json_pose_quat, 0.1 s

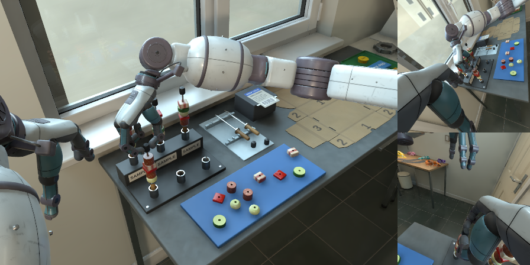R 766 150 985, -34 7 -94, 18 98 0, 8, tips 24 36 133, 27 73 136, 9 56 79. L 693 384 1117, 0 0 -100, -54 84 0, 119, tips 22 14 152, 30 -130 154, 6 -130 154. Base. Camera 207 548 1576, 53 -57 -62, -75 -66 -3
{"right": {"position": [0.766, 0.150, 0.985], "rotation": [0.175, -0.089, -0.980, -0.018], "gripper": 0.008, "thumb": [0.024, 0.036, 0.133], "index": [0.027, 0.073, 0.136], "middle": [0.009, 0.056, 0.079]}, "left": {"position": [0.693, 0.384, 1.117], "rotation": [0.001, 0.280, -0.960, 0.000], "gripper": 0.119, "thumb": [0.022, 0.014, 0.152], "index": [0.030, -0.130, 0.154], "middle": [0.006, -0.130, 0.154]}, "base": [0.000, 0.000, 0.000]}

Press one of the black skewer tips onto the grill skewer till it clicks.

{"right": {"position": [0.766, 0.149, 0.989], "gripper": 0.017, "thumb": [0.024, 0.031, 0.133], "index": [0.026, 0.083, 0.135], "middle": [0.009, 0.055, 0.085]}}
